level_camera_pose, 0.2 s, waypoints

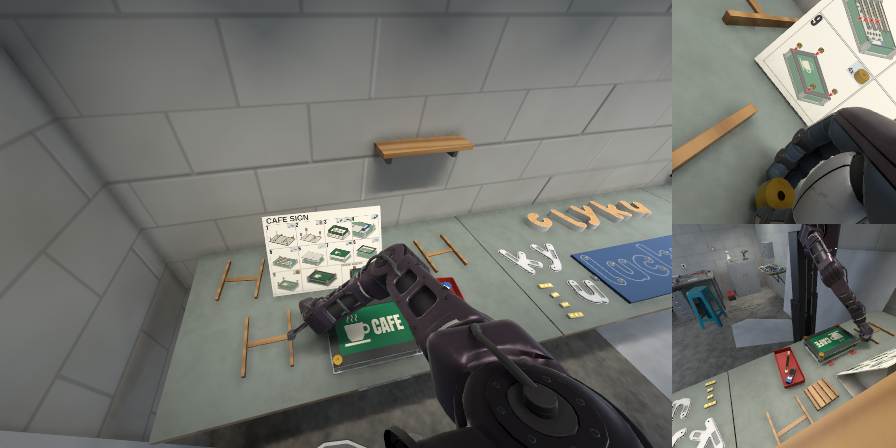R -95 753 367, 0 100 0, -40 0 91, 19, tips 13 23 104, 20 54 105, 5 56 105, -8 33 49, -18 34 44. Base. Head -28 42. Camera 1606, 0 67 74, 100 0 0
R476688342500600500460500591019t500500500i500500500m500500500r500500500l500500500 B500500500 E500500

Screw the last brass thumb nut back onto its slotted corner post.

R478680342500600500447501585004t500510498i499496499m500494498r500501499l500501499
